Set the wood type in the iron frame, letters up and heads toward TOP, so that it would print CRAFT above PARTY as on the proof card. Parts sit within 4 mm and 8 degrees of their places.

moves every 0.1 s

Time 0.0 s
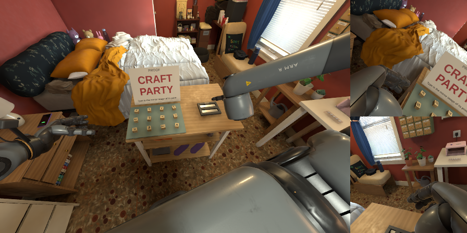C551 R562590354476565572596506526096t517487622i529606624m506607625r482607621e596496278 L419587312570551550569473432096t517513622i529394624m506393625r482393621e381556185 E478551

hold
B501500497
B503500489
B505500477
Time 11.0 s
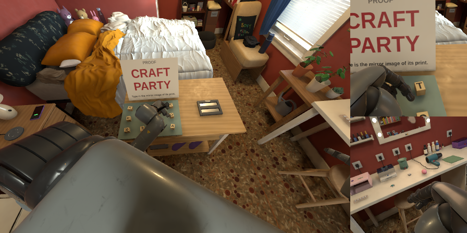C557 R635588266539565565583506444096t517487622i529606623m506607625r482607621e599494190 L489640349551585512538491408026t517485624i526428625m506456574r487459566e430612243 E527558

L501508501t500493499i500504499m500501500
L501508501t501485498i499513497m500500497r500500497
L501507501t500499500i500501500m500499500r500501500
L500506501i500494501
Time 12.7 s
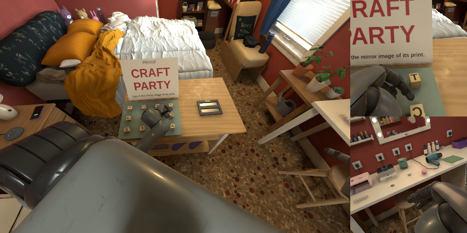C557 R635588266539565565583507444096t517487622i529606623m506607625r482607621e599494190 L492650351551585513537492408023t517481624i526427625m506456575r487460567e430613245 E527558

L505506501500500500500e497500506
L502503500e497500504
hold
hold
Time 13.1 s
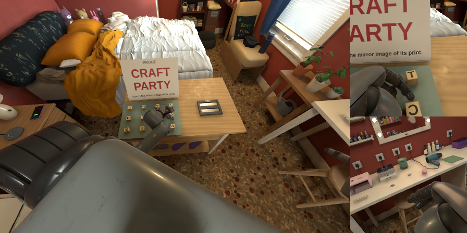C557 R635588266539565565583507444096t517487622i529606623m506607625r482607621e599494190 L494652351551585513537492408023t517481624i526427625m506456575r487460567e429613246 E527558

hold
Lt500493500i500504500
hold
Li500504500
Lt500495500i500504500
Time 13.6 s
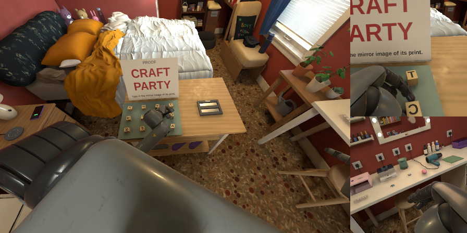C557 R635588266539565565583506444096t517487622i529606623m506607625r482607621e599494190 L494652351551585513537492408015t517475624i526431625m506456575r487460567e429613246 E527558

Lt500496500i500504500
Lt500496500i500504500
Lt501497499i500503499r500500499
Lt501493498i500507498m500500497r500500497
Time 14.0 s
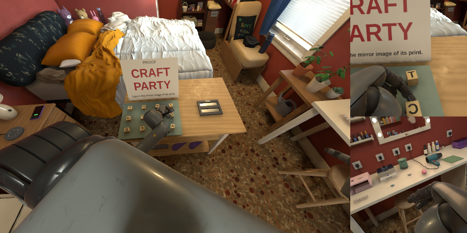C557 R635588266539565565583506444096t517487622i529606623m506607625r482607621e599494190 L494652351551585513537492408012t517473624i525433625m506456575r487460566e429613246 E527558

Lt501489497i499511497
Lm500500497r500500497
L500496500t501489497i499511497m500500497r500500497
L500489500m500500497r500500497
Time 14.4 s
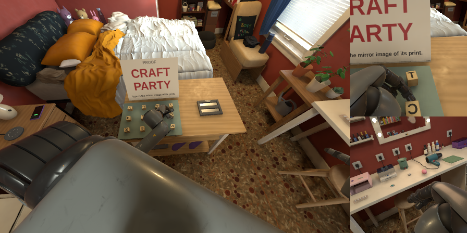C557 R635588266539565565583506444096t517487622i529606623m506607625r482607621e599494190 L494651351551585513537491408010t515472623i525433625m506456571r487459562e429613246 E527558

L505481502t503489497i499511497m500500497r500500497
L516475506501501500500m500500497r500500497
L529475510
L540480514502502501500m500500497r500499497e521510531
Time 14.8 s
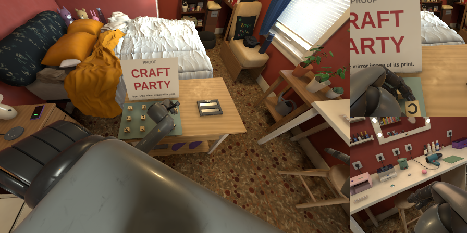C557 R635588266539565565583506444096t517487622i529606623m506607625r482607621e599494191 L503641354551585513536493407010t516472623i525433625m506456567r487459559e433615252 E527558

L548486517503503501500e519508540
L550490517503503500500m500500497e519505543
L550493517503502500500m500499498r500499499e524503540
L551495517503502500500e522500542
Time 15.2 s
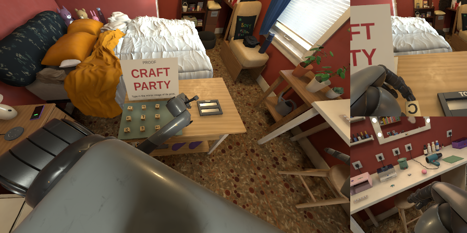C557 R635588266539565565583506444096t517487622i529606623m506607625r482607621e599494190 L524637361551585515533497406011t516472623i525433625m506455564r487458557e443618268 E527558

L551498517503503500500e525497540
L551500517503503500500e525494539
L551502517503503500500e526491538
L550504517503503500500e526488538
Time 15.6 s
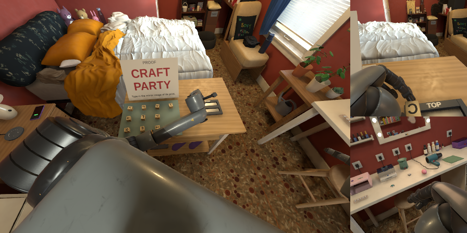C557 R635588266539565565583506444096t517487622i529606623m506607625r482607621e599494190 L546638369551585517529502404011t516472623i525433625m506455564r486458557e454615286 E527558

L547507515e526487534
L541510513502502499500e523485531
L531511510502502499500e517487524
L519512507e512492513
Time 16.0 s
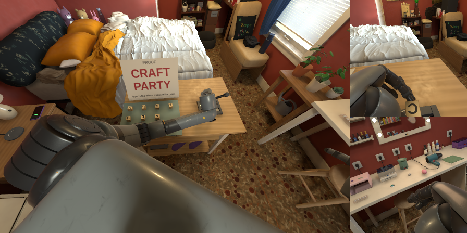C557 R635588266539565565583506444096t517487622i529606623m506607625r482607621e599494190 L561641374551584518527504404011t516472623i525433625m506455564r486458557e464609299 E527558

L509510503501501500500
hold
L500501500
hold
hold
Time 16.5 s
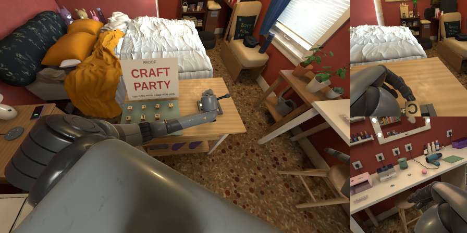C557 R635588266539565565583506444096t517487622i529606623m506607625r482607621e599494190 L563643375551584519526505404011t516472623i525433625m506455564r486458557e466608300 E527558

L501501500
L503503500499499499500
L504503500e503497503
L504503501e502496505
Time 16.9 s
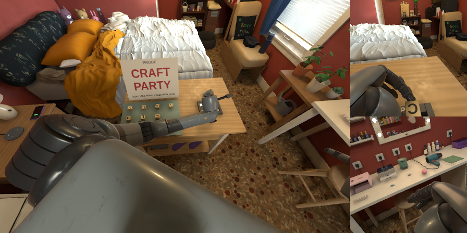C557 R635588266539565565583506444096t517487622i529606623m506607625r482607621e599494190 L565644375552584518527504404011t516472623i525433625m506455564r486458557e467608300 E527558

L503504501500499500500e502497505
L503505500e503498504
L503504501e504497503
L504504501499499500500e504497503
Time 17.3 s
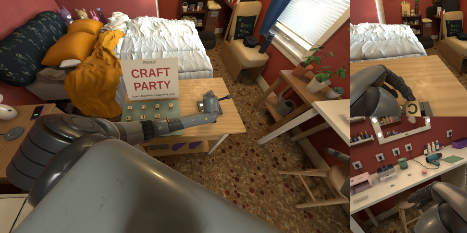C557 R635589266539565565583506444096t517487622i529606623m506607625r482607621e599494190 L566647376552584519528504404011t516472623i525433625m506455564r486458557e468607302 E527558

L505504500e504497504
L504504501e504498503
L503503501500499500500e503497503
L503504500e503497503
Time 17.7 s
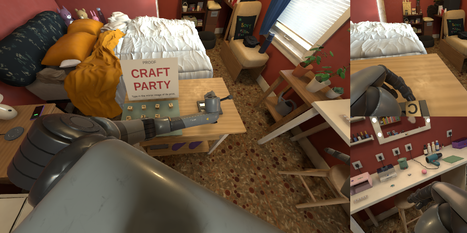C557 R635588266539565565583506444096t517487622i529606623m506607625r482607621e599494190 L568648376552584519530503405011t516472623i525433625m506455564r486458557e470605303 E527558

L502504501t504489498i499512497r500499500e502497504
L501504500e500497504
L500503499e499498503
L500502498
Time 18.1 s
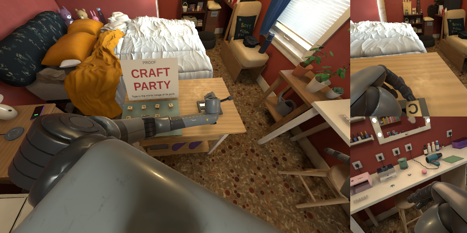C557 R635589266539565565583506444096t517487622i529606623m506607625r482607621e599494190 L568650376551584519530503405011t517472624i525434625m506455564r486457557e470604305 E527558

L501501499497500499500
L501502500494500499500
L502502501491500499500
L502503503490500499500
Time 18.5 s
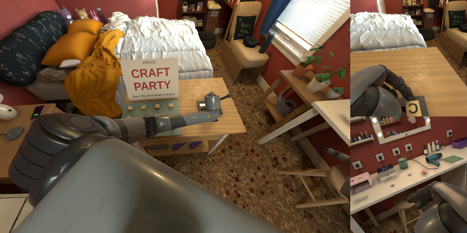C557 R635589266539565565583506444096t517487622i529606623m506607625r482607621e599494190 L569651376553584511530494405011t517471624i525433625m506455564r486457557e471604305 E527558

L501503502493500500500
L500502501497500500500
hold
hold
Lt501494499i499507498
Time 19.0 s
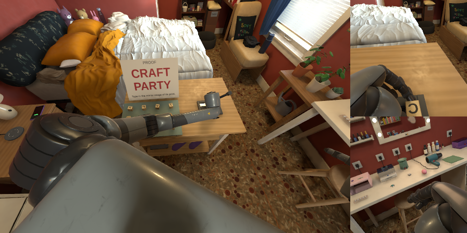C557 R635589266539565565583506444096t517487622i529606623m506607625r482607621e599494191 L569651377553585507530489405011t517472624i525433625m506455564r486457557e472603306 E527558

Lt500499500i500501500
Lt500501500i500499500
Lt500502500i500499500
Lt500502500i500498500
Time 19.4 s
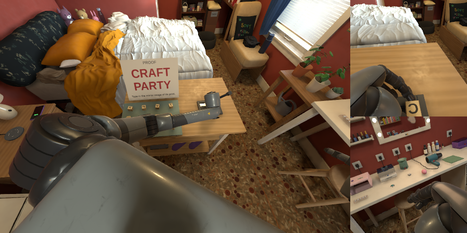C557 R635589266539565565583506444096t517487622i529606623m506607625r482607621e599494191 L569651377553585507530489405013t517474624i525432625m506455564r486457557e472603306 E527558

Lt500503500i500497500
Lt500506500i500494500m500501504r500501503
Lt500507500m500500506r500501505
Lt500504500i500494500m500500506r500501505
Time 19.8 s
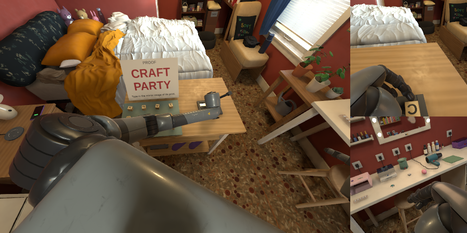C557 R635589266539565565583507444096t517487622i529606623m506607625r482607621e599494191 L569651377553585507530489405020t517479624i526428625m506456567r487458559e472603306 E527558

Lt500501500m500500506r500501505
L500497500m500501505r500501504
L500490500r500501504
L494483500500504500500i500501500m500500502r500501503
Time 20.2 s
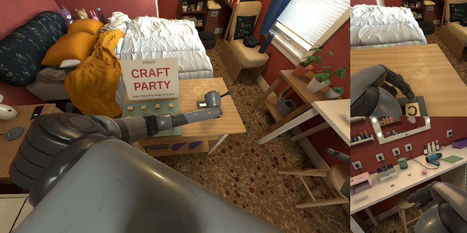C557 R635589266539565565583506444096t517487622i529606623m506607625r482607621e599494190 L569649376553585507530489405023t517480624i526425625m506457574r487459566e472603306 E527558

L481480498500512500500i500503500
L467482496500521500500e449501509
L457486495500528500500i500502500e436494511
L451490494500531500500i500501500e433486512
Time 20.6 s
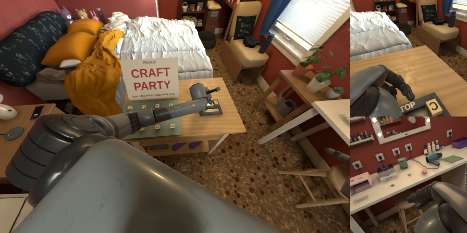C557 R635588266539565565583507444096t517487622i529606623m506607625r482607621e599494190 L554642374552585490498490401021t517480624i526428625m506456575r487460567e453603310 E527558

L451492493500532500500e435476512
L453494492500532500500
L456495492500531499500
L458496493499529499500
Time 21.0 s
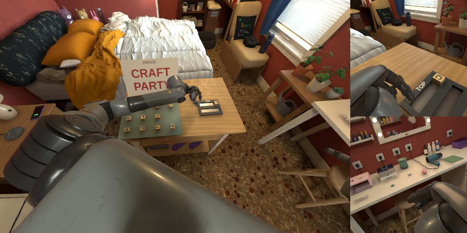C557 R635589266539565565583507444096t517487622i529606623m506607625r482607621e599494191 L534639370542585469454490412021t517480624i526428625m506456575r487460567e428591315 E527558

L461497494499526500500
L463498495500525500500
L465498494500525500500
L464498494500525500500
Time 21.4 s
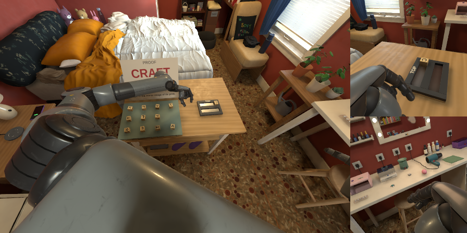C557 R635588266539565565583506444096t517487622i529606623m506607625r482607621e599494190 L518639367528585456425490434021t517480624i526428625m506456575r487460567e418578318 E527558

L462498494499526500500
L460499492499529500500
L456499491500531500500
L454499490500533500500
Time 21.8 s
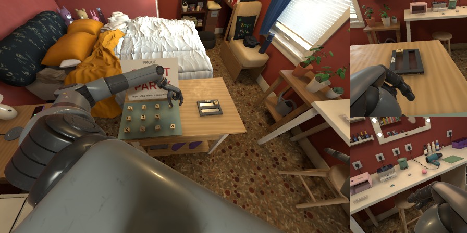C557 R635589266539565565583506444096t517487622i529606623m506607625r482607621e599494190 L500638363507585449405490471021t517480624i526428625m506456575r487460567e416575318 E527558

L454499490499533500500
L455500489499533500500
L454501489500533500500
L453502488500533500500
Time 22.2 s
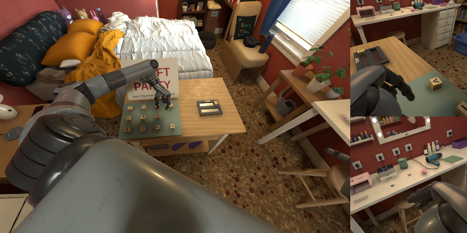C557 R635589266539565565583506444096t517487622i529606623m506607625r482607621e599494190 L482638359486586450401491512021t517480624i526428625m506456575r487460567e416573320 E527558

L453502487499533500500
L453503487499533501500
L453503486500533501500
L453504486500533501500
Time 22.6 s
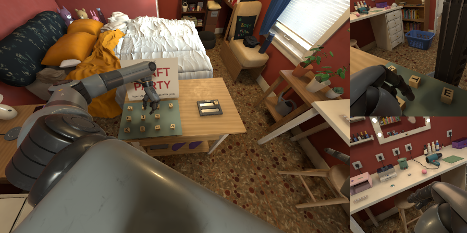C557 R635589266539565565583506444096t517487622i529606623m506607625r482607621e599494190 L459639353462586465422491561021t517480624i526428625m506456575r487460567e414571319 E527558

L452506486499533501500
L454507486499531500500e487489494
L458508487500528500500
L466509489500522500500
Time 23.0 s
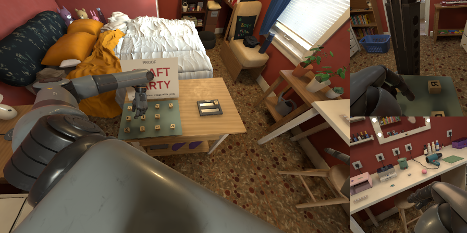C557 R635588266539565565583506444096t517487622i529606623m506607625r482607621e599494190 L440642348451586484455491589021t517480624i526428625m506456575r487460567e408566316 E527558

L477510492500515501500
L487509496500509501500
L495505499
hold
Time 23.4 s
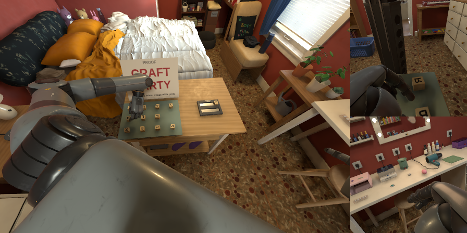C557 R635588266539565565583506444096t517487622i529606623m506607625r482607621e599494190 L435645347449585489465491593021t517480624i526428625m506456575r487460567e406566314 E527558

hold
hold
L497504499t500501500i500499500
L493508499
L491510499
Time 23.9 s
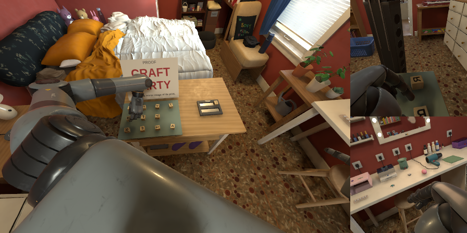C557 R635588266539565565583506444096t517487622i529606623m506607625r482607621e599494190 L433647347449585489465491593022t517480624i526427625m506456575r487460567e406566314 E527558

L492509499
L494507499
L496505499
hold
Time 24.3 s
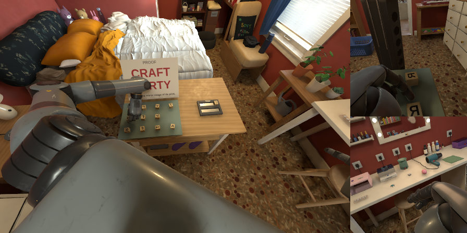C557 R635588266539565565583506444096t517487622i529606623m506607625r482607621e599494190 L430650347449585489465491593022t517481624i526427625m506456575r487460567e406567314 E527558

hold
hold
Lt500494500i500505500
L499500500
Lt500494500i500505500
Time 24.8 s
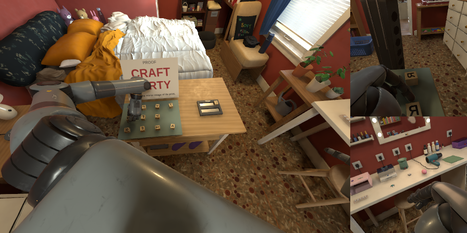C557 R635588266539565565583506444096t517487622i529606623m506607625r482607621e599494190 L430650347449585489465491593017t517477624i526431625m506456575r487460567e406567313 E527558

Lt500495500i500505500
Lt500495500i500505500
Lt500499500i500501500
Lt501495498i500505498m500500499r500500499
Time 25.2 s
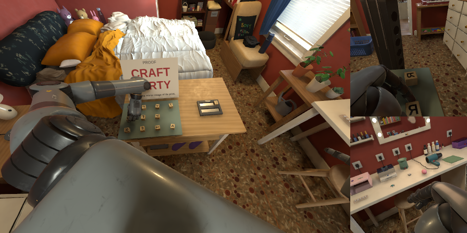C557 R635588266539565565583506444096t517487622i529606623m506607625r482607621e599494190 L430650347449585489465491593013t517474624i525433625m506456575r487460567e406567313 E527558

Lt501491497i499509497m500500497r500500497
Lt501488497i499511497
Lm500500497r500500497
L501496500i499511497m500500497r500500497
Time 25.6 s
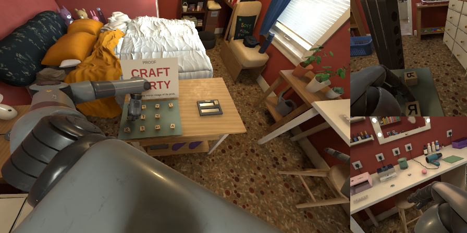C557 R635588266539565565583506444096t517487622i529606623m506607625r482607621e599494190 L430650347449585489465491593011t516472623i525434625m506456571r487460564e406567313 E527558

L501489500m500500497r500500497
L507482502501495499500t503490498m500500497r500500497
L518479505502487499500
L530480510504480499500m500500497r500499497
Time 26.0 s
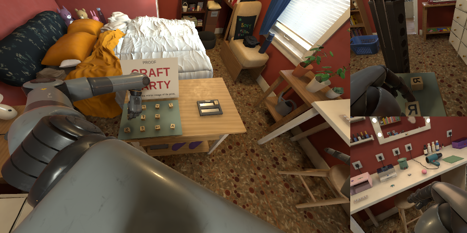C557 R635588266539565565583506444096t517487622i529606623m506607625r482607621e599494191 L434643348451586486457489590011t516473623i525434625m506456568r487460560e405564314 E527558

L539485512505474499500
L544489513506470500500
L545492514505469500500m500500497r500499498
L545494514505468500500
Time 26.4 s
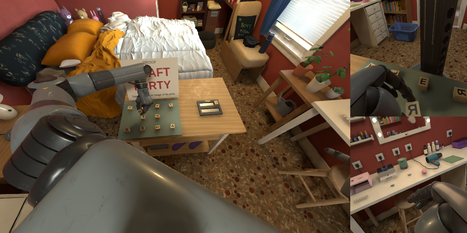C557 R635588266539565565583506444096t517487622i529606623m506607625r482607621e599494190 L452638352459588475425483563011t516473623i525434625m506456565r487458558e407565316 E527558

L545495513504468501500
L545496512503469501500e505502504
L545497513503468501500
L545498513503468501500
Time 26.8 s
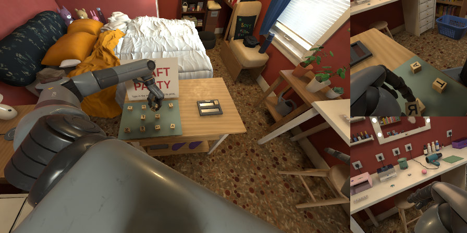C557 R635588266539565565583506444096t517487622i529606623m506607625r482607621e599494190 L470637357470588464406480528011t516473623i525434625m506456563r487458556e410567317 E527558

L545499512502468500500
L545499511501468500500
L544500512501468500500
L544500511501469499500
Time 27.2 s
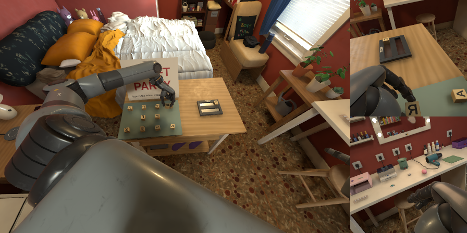C557 R635588266539565565583506444096t517487622i529606623m506607625r482607621e599494190 L492636362491589455406478476011t516473623i525434625m506456563r487458556e413570318 E527558

L544501510501469498500
L543501509501469498500
L542502508501470497500
L540502508502472497500
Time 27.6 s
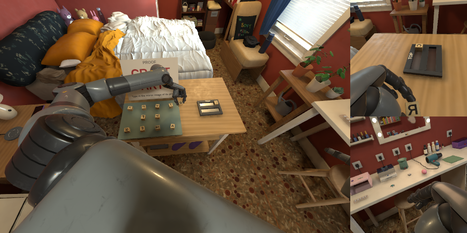C557 R635588266539565565583506444096t517487622i529606623m506607625r482607621e599494190 L509636366511589456422480441011t516473623i525434625m506456563r487458556e416574319 E527558

L538503507502473497500
L538502506503473496500
L539503506504473495500
L540504506504472495500
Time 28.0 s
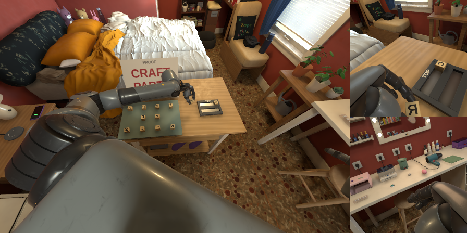C557 R635588266539565565583506444096t517487622i529606623m506607625r482607621e599494190 L526637370531589466451485414011t516473623i525434625m506456563r487458556e423584317 E527558

L542505505505471495500
L544506505507470495500
L545507505508469495500
L543508504508471496500e556528482
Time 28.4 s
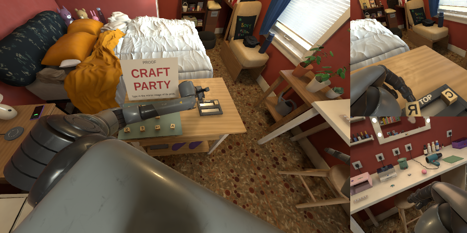C557 R635588266539565565582506444096t517487622i529606623m506607625r482607621e599494190 L547640374549587494496495400011t516473623i525434625m506456563r487458556e442601310 E527558

L539508504508474496500t503489498m500499500r500499500e554518486
L531509503508479497500e545510488
L521510500506486499500
L512507499504492500500
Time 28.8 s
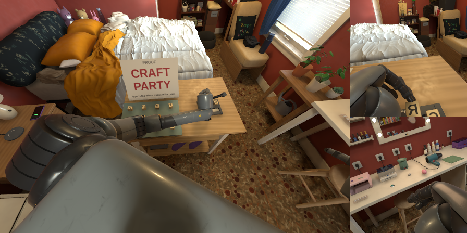C557 R635589266539565565582506444096t517487622i529606623m506607625r482607621e599494190 L560644376551584517526504404011t517473624i525434625m506455563r486457556e460606305 E527558

L504504500
L501501500
hold
hold
L500501500
